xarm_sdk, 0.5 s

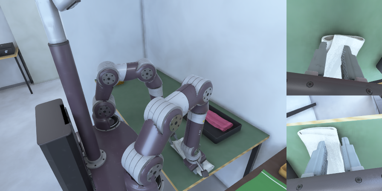R 383 -126 828, 33 6 -94, -94 2 -33, 30. L 396 92 832, 34 -10 -94, 94 1 34, 30. Base. Camera -87 -533 1629, 38 77 -52, 87 -48 -7
right.set_servo_cartesian([382.5, -126.0, 828.0, -160.5, 3.5, -89.8])
right.set_gripper_position(268)
left.set_servo_cartesian([395.6, 92.1, 832.0, 160.1, 5.9, 88.6])
left.set_gripper_position(269)
base.move(0.0, 0.0, 0.0)

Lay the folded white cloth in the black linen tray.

right.set_servo_cartesian([362.7, -126.3, 837.8, -171.8, 1.6, -90.3])
left.set_servo_cartesian([379.0, 92.6, 842.1, 171.5, 2.7, 89.4])
